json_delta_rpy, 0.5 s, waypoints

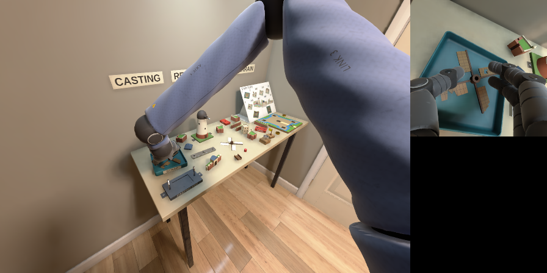R 717 190 48, 70 17 -69, 56 -73 39, 43, tips 0 -38 177, 15 27 178, -15 29 178. Base. Head -1 31. Camera 146 -2 509, 85 -1 -53, -1 -100 0

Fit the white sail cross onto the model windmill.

{"arm": {"position": {"x": 14.9, "y": -36.1, "z": 66.8}, "rotation": {"roll": 0.2, "pitch": 0.1, "yaw": -6.8}, "grip": 0.24, "thumb": {"thumb_x": 0.0, "thumb_y": 7.7, "thumb_z": 0.3}, "index": {"index_x": 0.0, "index_y": 1.4, "index_z": 0.3}, "middle": {"middle_x": 0.0, "middle_y": -0.3, "middle_z": 0.1}}, "base": {"forward": 0.0, "left": 0.1, "turn_left": 0.0}}
